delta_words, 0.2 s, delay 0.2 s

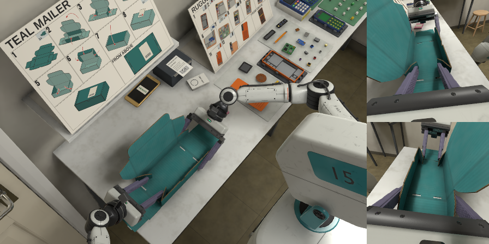R 14 1263 550, -56 57 -61, -74 0 67, 125. L -107 1243 417, 55 58 61, 74 1 -67, 60. Base. Camera 2100, 0 88 48, 100 0 0

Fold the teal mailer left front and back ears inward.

R down 2 tipaway 0 close 4 L right 0 tipaway 0 close 10 B500500500
